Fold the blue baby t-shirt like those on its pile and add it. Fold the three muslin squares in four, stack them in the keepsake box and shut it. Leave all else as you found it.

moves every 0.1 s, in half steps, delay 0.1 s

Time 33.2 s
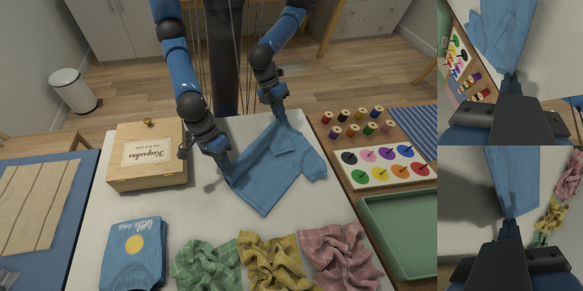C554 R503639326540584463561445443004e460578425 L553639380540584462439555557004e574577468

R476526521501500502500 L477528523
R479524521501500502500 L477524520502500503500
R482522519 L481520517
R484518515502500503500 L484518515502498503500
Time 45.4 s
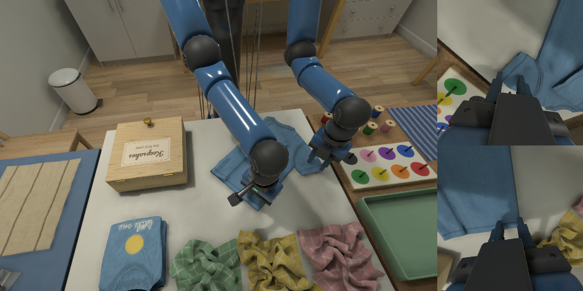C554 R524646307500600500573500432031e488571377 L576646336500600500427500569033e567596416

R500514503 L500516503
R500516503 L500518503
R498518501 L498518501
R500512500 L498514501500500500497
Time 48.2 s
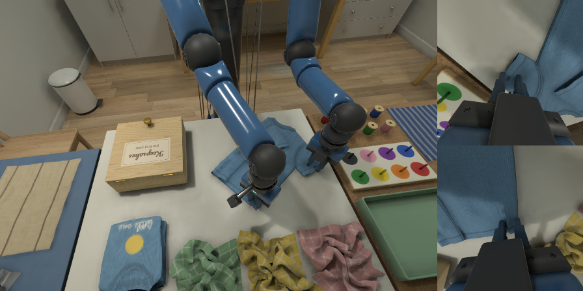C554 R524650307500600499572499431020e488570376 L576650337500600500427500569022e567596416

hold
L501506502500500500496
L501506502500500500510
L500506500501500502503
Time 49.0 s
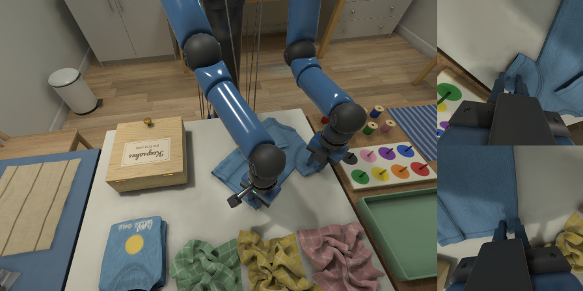C554 R524650307500600499572499431020e488570376 L576650337500600500427500569021e567596416

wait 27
R498504501501500502495 L501506502500500500495
hold
R500506500
hold
hold
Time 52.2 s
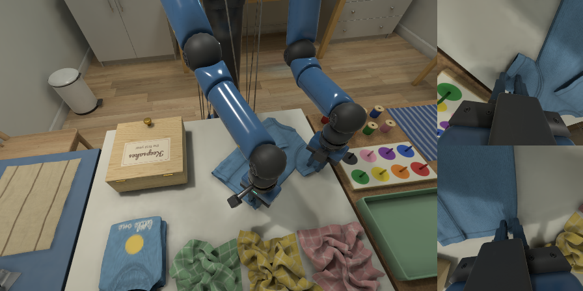C554 R524650307500600500572500431016e489570375 L576650337500600499427500569018e567596416

L500506500502500499497
hold
hold
hold
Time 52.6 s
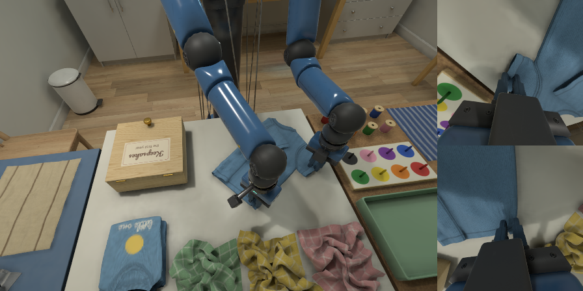C554 R524650307500600500572500431015e489569375 L576650337500600500427500569014e567596416

hold
hold
L501506502501500502503
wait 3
L500506500500500500503
L500506500500500500503
L500506503500500500503
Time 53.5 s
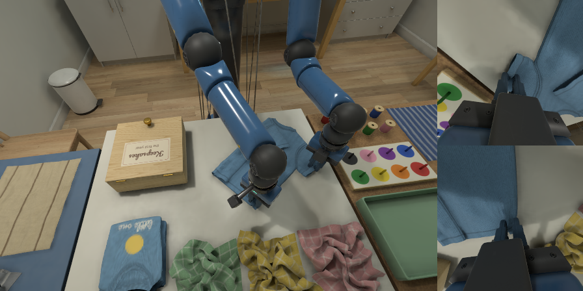C554 R524650307500600500572500431015e489569375 L576650337500600500427500569014e567596416

L501506502500500500503
L500506500502500499497
hold
hold
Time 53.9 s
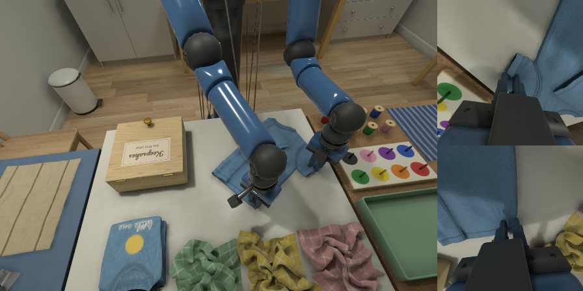C554 R524650307500600500572500431015e489569375 L576650337500600500427500569014e567596416

L501506502501500502500
hold
hold
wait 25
R498506501502500499495 L500506500500500500497
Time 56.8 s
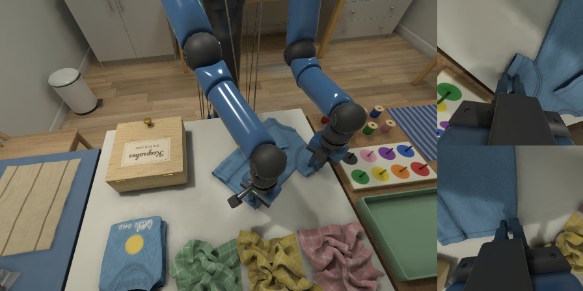C554 R524650307500600500572500431015e489569375 L576650337500600500427500569014e567596416

hold
hold
hold
R498506501500500500497 L501506502502500499497
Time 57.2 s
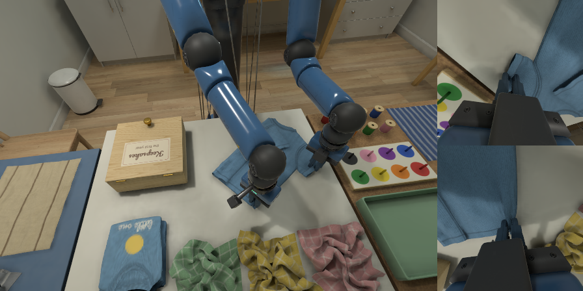C554 R524650307500600500572500431011e488569375 L576650337500600499427500569012e567596416

hold
R498506501500500500504 L498508501501500502503
hold
hold
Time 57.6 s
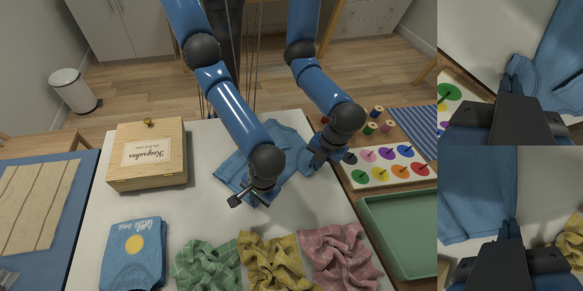C554 R523650307500600499572499431006e488570376 L576650337500600500427500569008e567596416

hold
R498506501501500502497 L501506502502500499497
L501506502502500499497
hold
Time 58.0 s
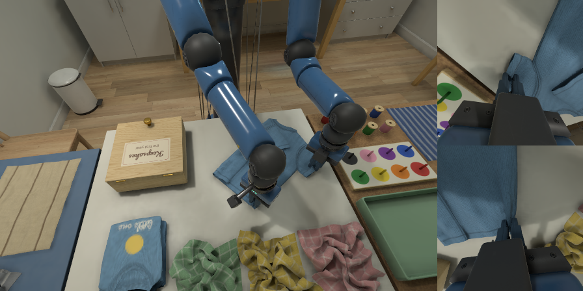C554 R524650307500600500572500431010e488570376 L576650337500600500427500569011e567596416

R500504503500500500505
hold
R500506500
R500506500502500499495 L500508500500500500495
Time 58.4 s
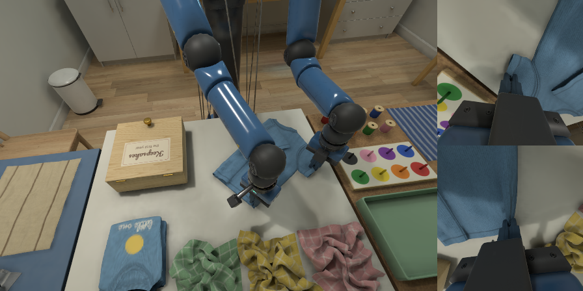C554 R523650307500600499572499431005e488570376 L576650337500600500427500569005e567596416

hold
hold
hold
hold
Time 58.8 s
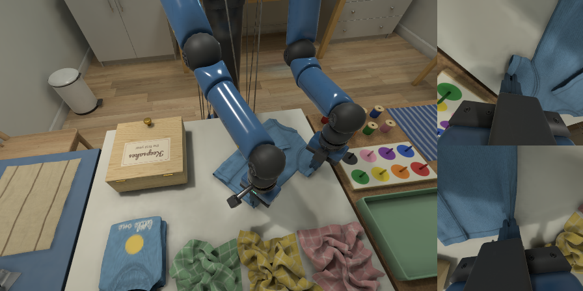C554 R524650307501600500572499431003e488570376 L576650337500600500427500569003e567596416

hold
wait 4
R498502501498500497500 L498498504498500497500
R498498501492500493500 L495486506494500492500
R498494501491500492500 L492476509493500490500
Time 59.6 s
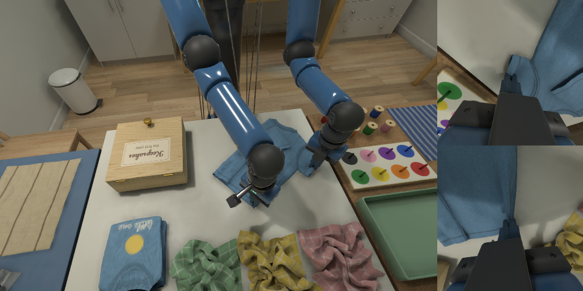C554 R524650307502600498572497431003e488571377 L575650337502600498427503569003e567597417

R497490502491500492500 L490468510491500492500
R498488504491500492500 L489468511491500492500
R498490504490500490500 L487470513491500489500
R497490502486502485500 L481470517488500484500
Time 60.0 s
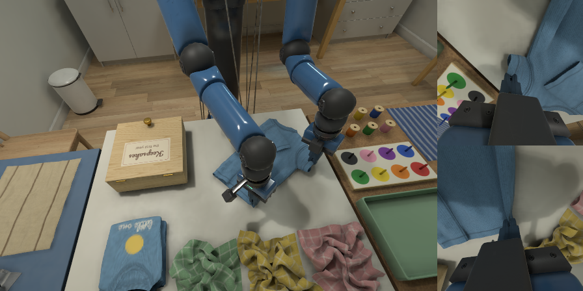C554 R523648308508599491572488432003e483579383 L573643339509599492428512568003e565599422

R495490504484502482500 L474470525484500482500
R493488508481500479500 L467470533481500482500
R492488509480498480500 L462472539480500480500
R493492508480500480500 L458478540481500479500
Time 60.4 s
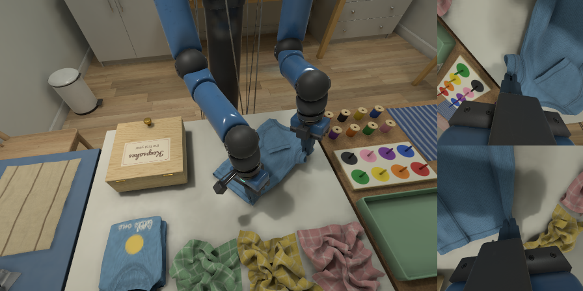C554 R522646309522595479569470434003e477588392 L567637345522595480431530566003e562601432

R495494506481500479500 L458486540483500481500
R492498506485500484500 L459496539486500485500
R492500506489500489500 L461506538489500489500
R495502506490500490500 L462516536490500490500
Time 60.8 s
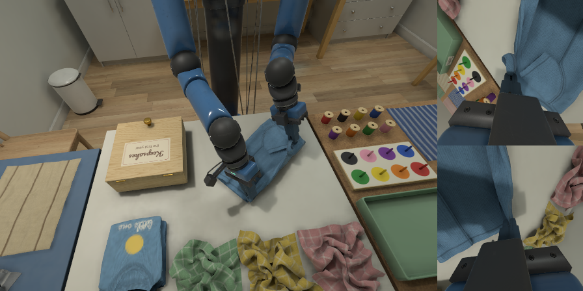C554 R520645310534588468564453439003e471595402 L558634354534588468436547561003e561603445

R494504505490500490500 L462520536491500492500
R494504505490500490500 L466522534491500492500
R494504505491500492500 L472524529491500492500
R496504505495500494500 L479526521495500494500
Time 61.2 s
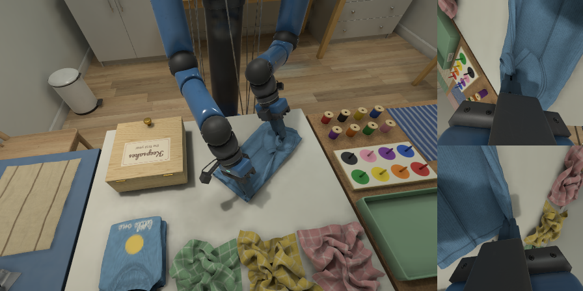C554 R519646311540583461560445443003e467598408 L550639362541583462439556557003e564603452

R498506504 L484526515
R498508501 L486526511
R498508501 L489528511
R498506501 L492526509
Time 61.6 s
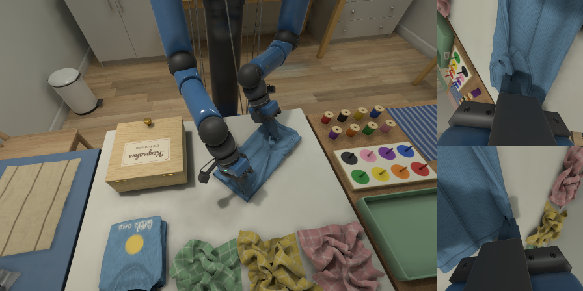C554 R518647312541582461559443443003e466598410 L546645365542582461441557556003e565603454

R498504501 L493520508
hold
hold
L500502500
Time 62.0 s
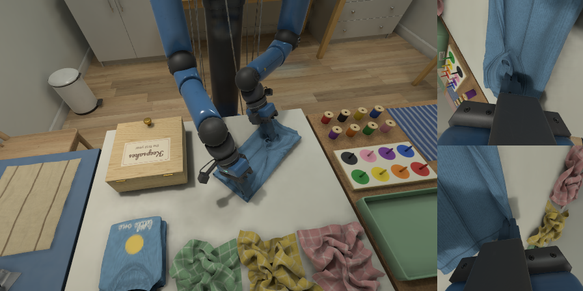C554 R518648312541582460559443443003e466598411 L545648366542582461441557556003e566603455

hold
hold
R500500500500500500512 L500500500500500500512
hold
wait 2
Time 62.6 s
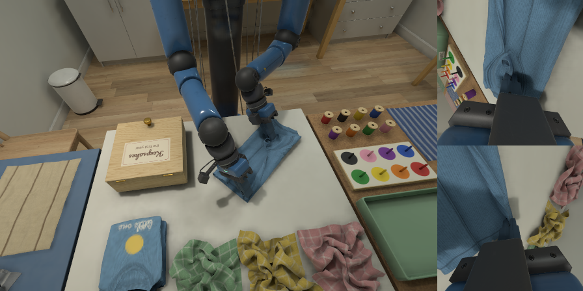C554 R518648312541582461559443443003e466598411 L545648366542582461440557556003e565603455

hold
hold
L500504503
R497498502 L496500505
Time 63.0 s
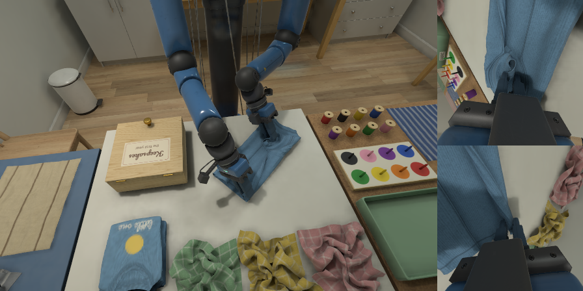C554 R518648312541582460559443443015e466598411 L545648366542582461441558556014e565603455

R495494506 L492498509
R493490508 L489492511
R490486507 L487486513
R489472509 L489472511
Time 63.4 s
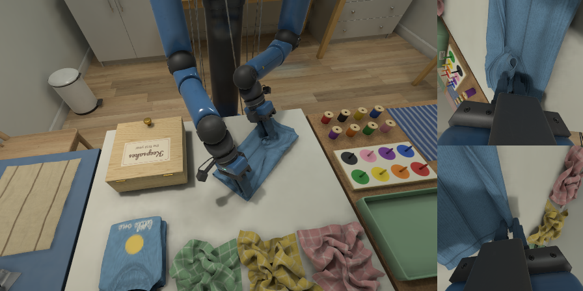C554 R517647313541582460559443443015e466599412 L543647368542582461441557556015e566603455

R492458509 L492460509
R495454506 L495452506
R496458505 L495456504
R498474504 L497474502
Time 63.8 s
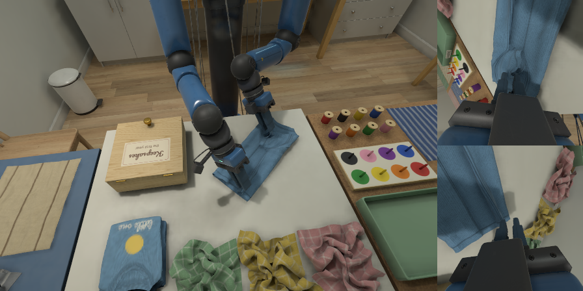C554 R515638315541582460559443443015e465599413 L541638370542582461440557556015e566603455

R498490501
L500498500
hold
R502502499500500500494 L502500499500500500494
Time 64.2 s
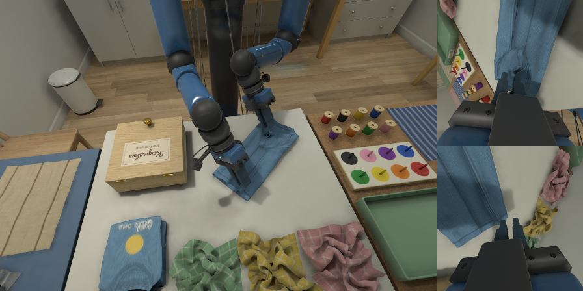C554 R515635315541582461559443443015e465599413 L541636370542582461440557556015e565603454

R510508490 L513504487
R515514481500500500485 L523506475500500500485
R516518478 L527508472
R513524480 L522512476
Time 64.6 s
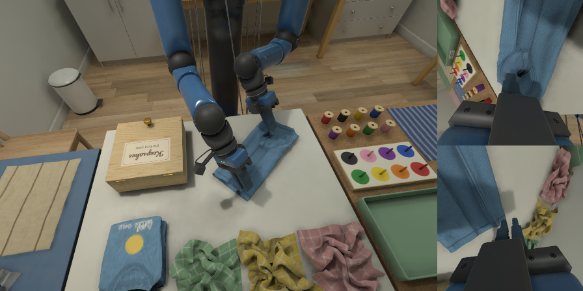C554 R517638313541582461559443443004e466599411 L544637366542582461440557556000e565603454

R509528488 L515522486
R503532498 L506532495
R500532503 L502536499
R497526502 L498534501
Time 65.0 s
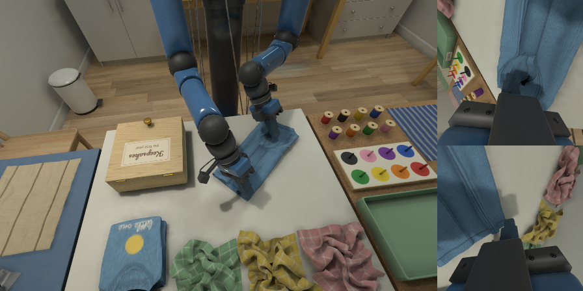C554 R519644310541582461559443443000e467598409 L547642364542582461441557556000e565603454

R495516504 L495522506
R492510509 L487508513
R484504515 L479502521
R476502521 L472500529
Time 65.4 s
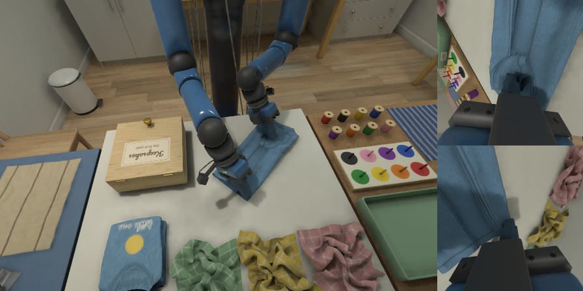C554 R517648312541582461559443443000e466598410 L545646365542582461441557556000e565603454

R474502525 L467500533
R474502525 L466500534
R475502524 L469502529
R480498520 L475500524
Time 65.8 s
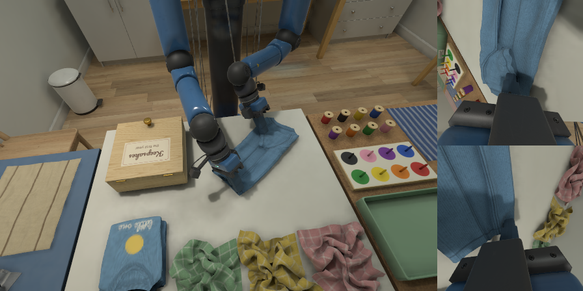C554 R512648316541582460559443443000e463600416 L539646372542582461441558556000e566603455

R485484517 L482484516
R488468514 L489468511
R491458512 L492460509
R494456509 L493460508
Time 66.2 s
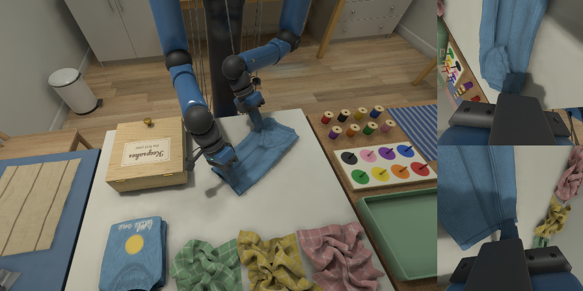C554 R508644321541582461559443443000e461601420 L534642376542582461441557556000e566603454

R496472505 L497474502
hold
hold
hold
